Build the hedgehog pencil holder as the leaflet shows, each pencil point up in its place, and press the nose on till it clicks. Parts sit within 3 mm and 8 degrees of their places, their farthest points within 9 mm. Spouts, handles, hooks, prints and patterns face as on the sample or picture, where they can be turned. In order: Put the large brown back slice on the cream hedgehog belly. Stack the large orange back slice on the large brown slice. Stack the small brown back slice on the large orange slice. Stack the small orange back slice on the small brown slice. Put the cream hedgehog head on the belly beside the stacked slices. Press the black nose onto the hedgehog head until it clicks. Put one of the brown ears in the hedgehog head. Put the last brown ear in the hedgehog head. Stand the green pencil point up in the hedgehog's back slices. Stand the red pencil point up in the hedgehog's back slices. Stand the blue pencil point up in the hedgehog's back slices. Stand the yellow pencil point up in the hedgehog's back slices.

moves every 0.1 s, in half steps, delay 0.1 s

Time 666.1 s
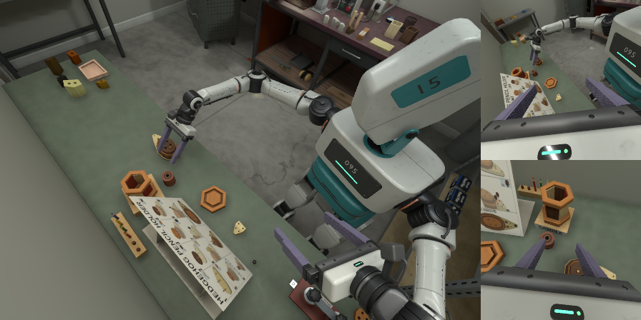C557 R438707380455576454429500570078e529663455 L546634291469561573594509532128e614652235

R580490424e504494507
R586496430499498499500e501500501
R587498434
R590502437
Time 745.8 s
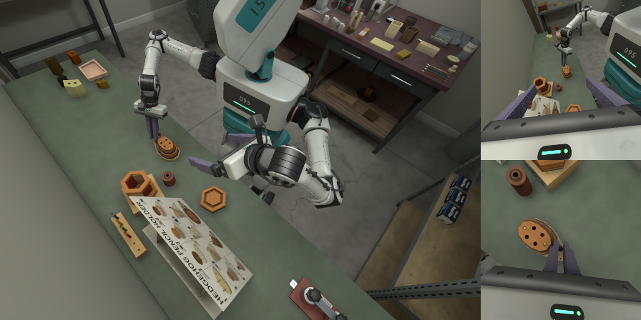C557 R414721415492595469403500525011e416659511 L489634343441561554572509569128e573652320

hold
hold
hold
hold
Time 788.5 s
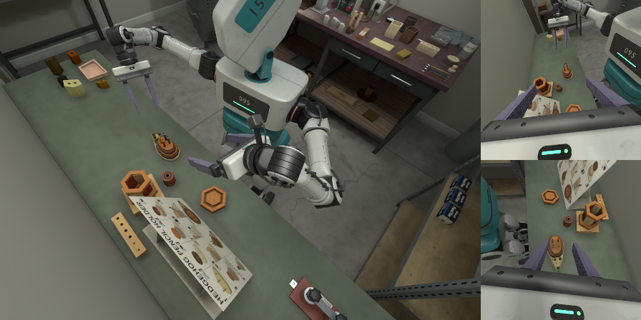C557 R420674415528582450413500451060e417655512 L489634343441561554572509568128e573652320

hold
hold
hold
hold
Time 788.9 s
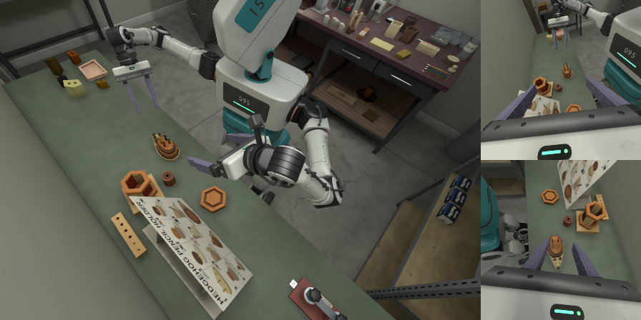C557 R420674415528582450413500451060e417655512 L489634343441561554572509568128e573652320

hold
hold
hold
hold
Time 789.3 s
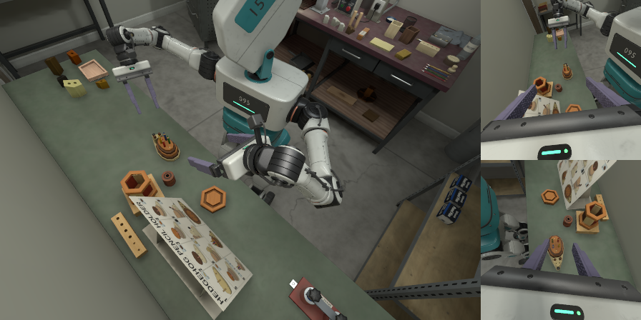C557 R420674415528582450413500451060e417655512 L489634343441561554572509568128e573652320

done
